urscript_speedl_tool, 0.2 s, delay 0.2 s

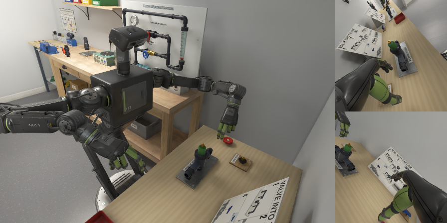R -109 490 449, 33 94 -10, 90 -35 -27, 96, tips 15 -12 123, 24 105 124, 6 106 125, -10 40 66, -21 39 59. L 311 579 784, 0 100 0, 43 0 90, 77, tips 15 -1 125, 24 -93 125, 7 -92 125, -10 -41 65, -21 -39 59. Base. Camera 713, 3 51 86, 100 -5 0

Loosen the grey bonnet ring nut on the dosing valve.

speedl(in_tool([0.000, 0.000, 0.000, 0.00, 0.00, 0.00]), a=5) # right
rq_move(0) # right
set_thumb([0.000, 0.000, 0.000]) # right
set_index([0.000, 0.000, 0.000]) # right
set_middle([0.000, 0.000, 0.000]) # right
set_ring([0.000, 0.000, 0.000]) # right
set_little([0.000, 0.000, 0.000]) # right
speedl(in_tool([0.005, -0.133, -0.080, -0.03, -0.02, 1.23]), a=5) # left
rq_move(50) # left
set_thumb([0.000, 0.000, 0.000]) # left
set_index([0.000, 0.000, 0.000]) # left
set_middle([0.000, 0.000, 0.000]) # left
set_ring([0.000, 0.000, 0.000]) # left
set_little([0.000, 0.000, 0.000]) # left
set_base([0.000, 0.000, 0.00])
